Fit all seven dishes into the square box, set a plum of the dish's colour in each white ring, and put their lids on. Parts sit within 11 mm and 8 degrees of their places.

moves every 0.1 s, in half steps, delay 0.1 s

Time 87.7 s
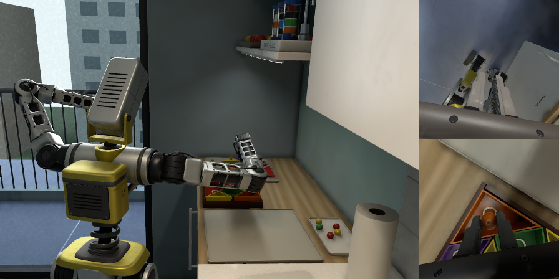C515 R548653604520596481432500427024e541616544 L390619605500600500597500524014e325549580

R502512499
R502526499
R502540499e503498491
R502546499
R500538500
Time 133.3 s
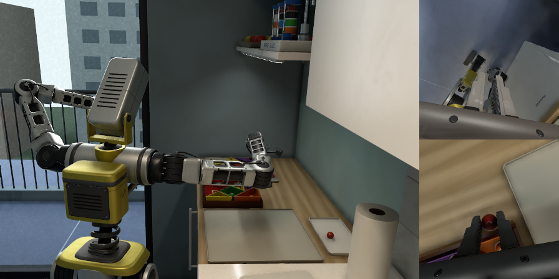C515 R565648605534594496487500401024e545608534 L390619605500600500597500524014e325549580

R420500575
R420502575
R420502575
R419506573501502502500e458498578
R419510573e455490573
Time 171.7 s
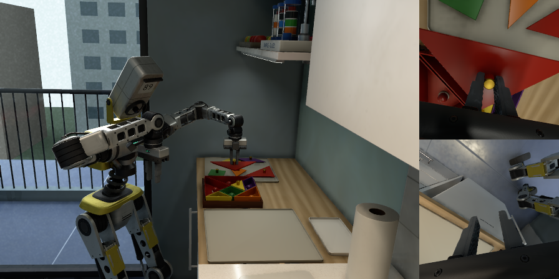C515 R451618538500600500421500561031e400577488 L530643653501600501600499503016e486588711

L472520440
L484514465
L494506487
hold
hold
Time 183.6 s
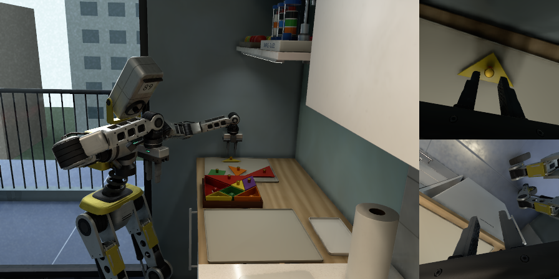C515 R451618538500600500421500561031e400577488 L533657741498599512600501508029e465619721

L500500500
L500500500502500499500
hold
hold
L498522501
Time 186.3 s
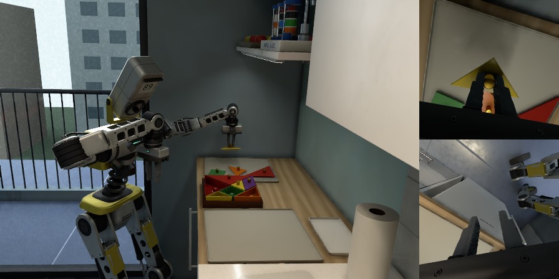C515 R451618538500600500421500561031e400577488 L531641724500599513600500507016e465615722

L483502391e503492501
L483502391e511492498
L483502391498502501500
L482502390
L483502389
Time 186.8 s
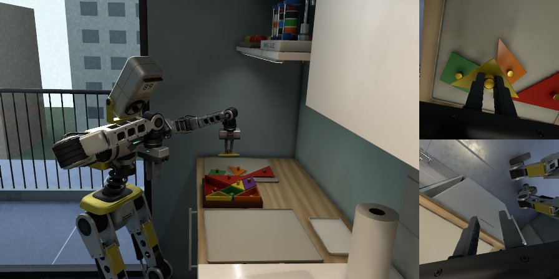C515 R451618538500600500421500561031e400577488 L526641695499599513600500506016e467612722

L484500390
L484500390497502499500
L483502389
L483502389
L483502389
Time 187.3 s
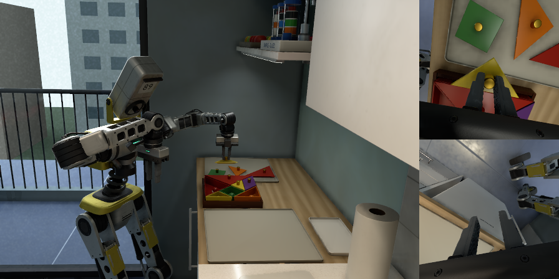C515 R451618538500600500421500561031e400577488 L521641665500599513600500505016e479601717

L484502390
L484500390
L484500390499502498500
L483502389e548424406
L483504389e539426397
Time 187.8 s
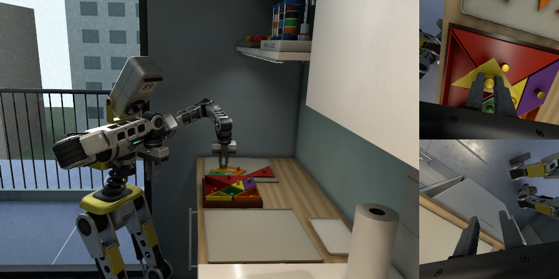C515 R451618538500600500421500561031e400577488 L517642635500599513600499503016e496582700

L484504390498500501500e535446395
L484510390
L487516394
L489518408497500499500
L491518429
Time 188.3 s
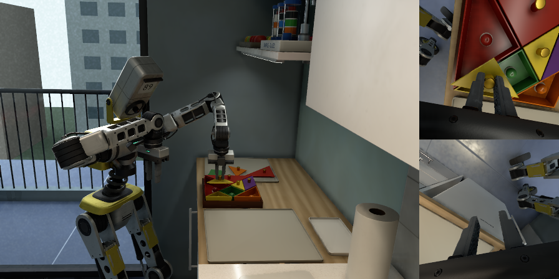C515 R451618537500600500421500561031e400577488 L512644607500599514600500503016e505569670

L496510462
L501502487
L502500499
hold
L500504500500502500500
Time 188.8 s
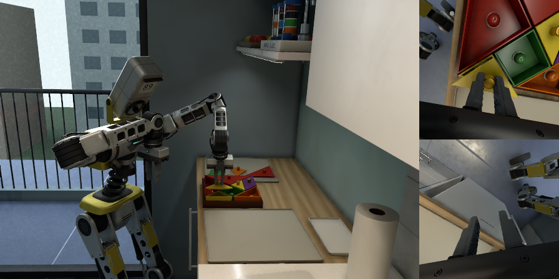C515 R451618538500600500421500561031e400577488 L511646600500599513600500503016e507568661

L502528499e508518497
L501550497498502501500
L502548499
L500532500499502498510
L498516501
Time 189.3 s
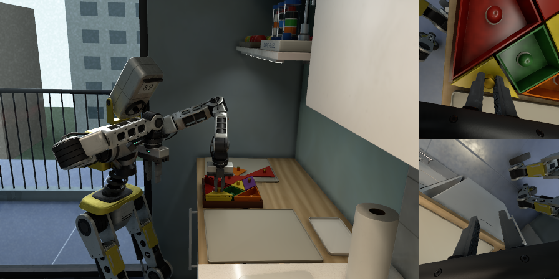C515 R451618537500600500421500561031e400577488 L512655599500599512600500502016e509572659

hold
hold
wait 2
L500472500
L503448505
L511446534498504501500
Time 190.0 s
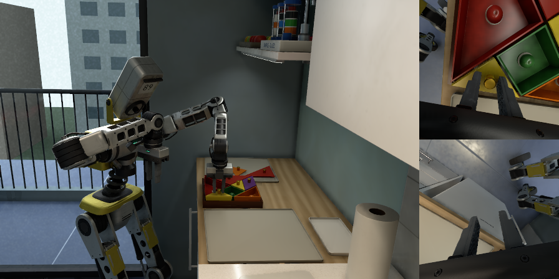C515 R451618538500600500421500561031e400577488 L512654599500599512600499501026e508572660

L520460566498510501500e487500581
L526476589497514502500e482512599
L528490596497514502503e472506595
L528498596498514501500
L530500595498514501500
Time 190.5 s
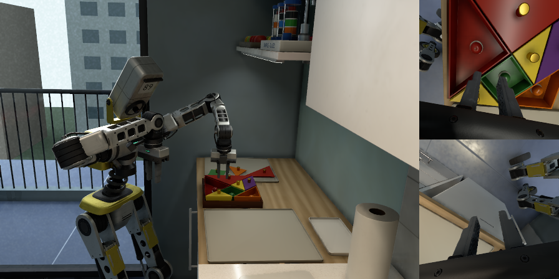C515 R451618538500600500421500561031e400577488 L517645617500600509600501492028e503571681

L531502597498514501500
L529502598498512501500
L529500598498512501500
L529500598498514501500
L529500598498514501500
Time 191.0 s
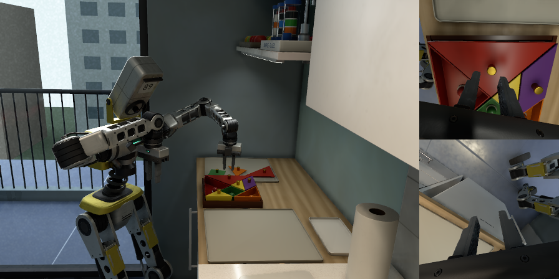C515 R451618538500600500421500561031e400577488 L525645644500600506598501480029e492582704

L531500597498514501500
L531502597498514501500
L532504599500512500500
L532510599499512498500
L531518597497514499500e470548516
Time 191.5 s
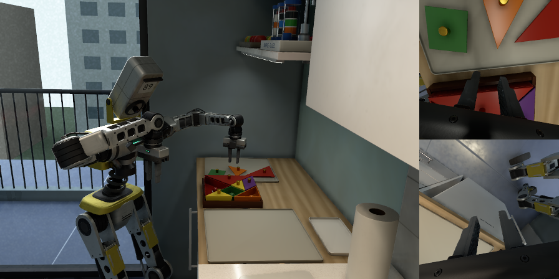C515 R451618538500600500421500561031e400577488 L533646670500600503594501467029e480601717

L529532594498514501500
L526542586500512500500
L521544568500510500500
L515538548500508500500
L509522525
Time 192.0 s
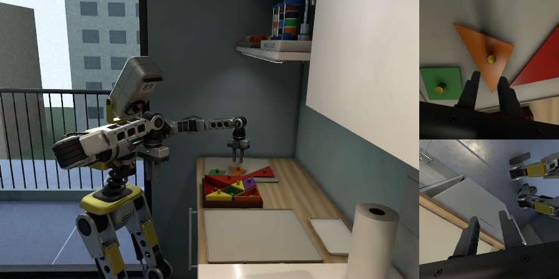C515 R451618538500600500421500561031e400577488 L539655693499600500589501455029e474612719

hold
L500500500502500499500
hold
hold
L503520501
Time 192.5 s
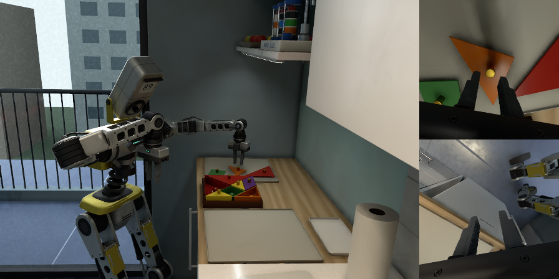C515 R451618538500600500421500561031e400577488 L540658696500600500589500453029e473612720

L504540502499500498500
L503540501
L502530499
L500516500
L500504500
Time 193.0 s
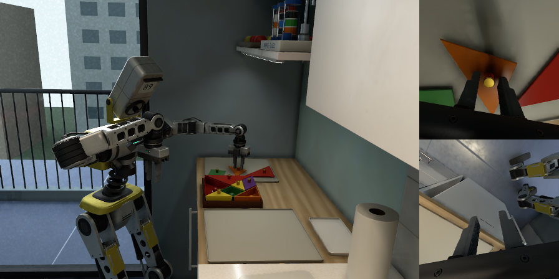C515 R451618538500600500421500561031e400577488 L541665697500600500589500453029e473613720

hold
L500498500500500500471
hold
L500500500
hold
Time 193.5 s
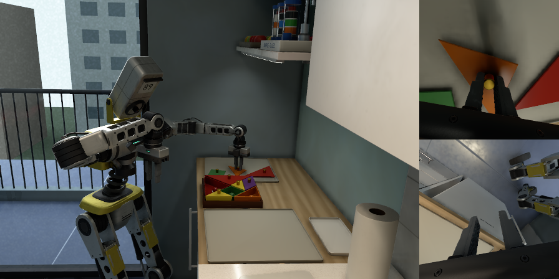C515 R451618538500600500421500561031e400577488 L541666697500600500589500454016e472613720

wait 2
L502484499
L502466499
L500446500
L499432496500502500500
L501420483500512500500
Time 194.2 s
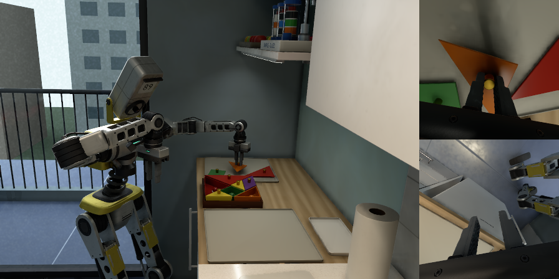C515 R451618538500600500421500561031e400577488 L541657697500600500588499453016e473613720

L502418463501522502500
L506440433501528502500
L508468408500530500500
L508488396500530500500
L507496392500530500500
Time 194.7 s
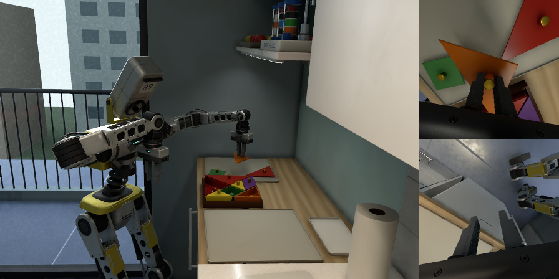C515 R451618538500600500421500561031e400577488 L542642680500600500576500435016e480601717

L509500391499528498500e547434454
L509502391497528499500e547444447
L508502393498530501500e548450439
L510500392498530501500
L509502391497530499500
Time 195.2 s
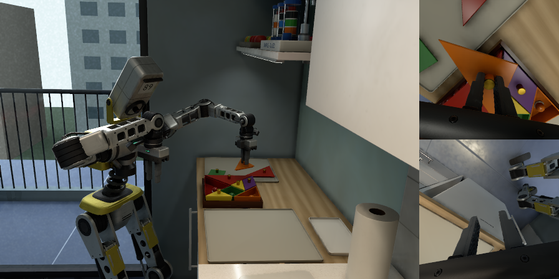C515 R451618538500600500421500561031e400577489 L545642651500600501554501416016e493583703

L510502392499528498500
L510502392499528498500
L510506392500530500500e533470406
L508510393498530501500
L508514396500528500500
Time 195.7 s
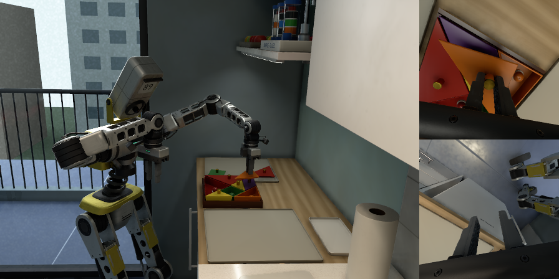C515 R451618538500600500421500561031e400577488 L547643621500600501529501404016e504573680

L507518413499524498500
L506516436499518498500
L502510467497510499500
L501504490
hold
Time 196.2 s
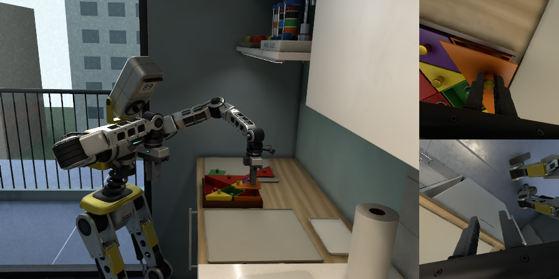C515 R451618537500600500421500561031e400577488 L549646603500600500513500401016e509574662

hold
L498526501
L497550502503500501500
L499550503
L501532502500500500510
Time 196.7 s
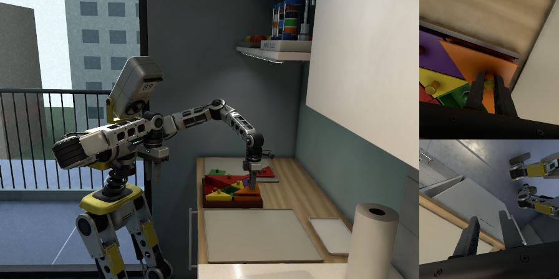C515 R451618538500600500421500561031e400577488 L548653604500600501513501401016e510576661

L500516500
hold
L500500500
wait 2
L500472500
L502448506
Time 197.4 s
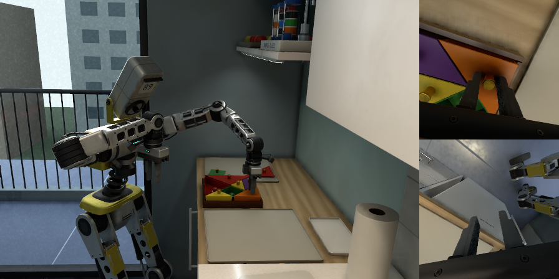C515 R451618538500600500421500561031e400577488 L548656604500600501513501401026e511578660

L511444534501502494500
L522458565501502490500e485486560
L529476587499502488500e484498573
L532492594502502489503e481504573
L533498596502500489500e480510571
